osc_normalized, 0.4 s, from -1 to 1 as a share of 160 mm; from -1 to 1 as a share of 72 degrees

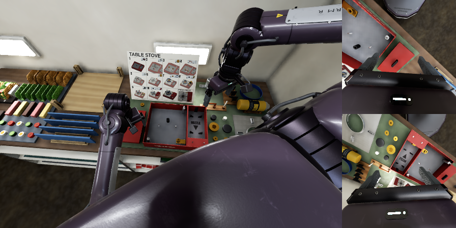R 331 -393 305, 0 0 -100, 0 100 0, 110. L 446 -23 180, 0 0 -100, 0 100 0, 110. Base. Head -30 58. Camera 115 -40 771, 45 -26 -85, -51 -86 0

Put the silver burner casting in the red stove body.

[-0.002, 0.008, 0.003, 0.000, 0.000, 0.000, -1.00, -0.006, 0.004, 0.003, 0.000, 0.000, 0.000, -1.00, 0.237, 0.059, 0.127, 0.000, 0.000]
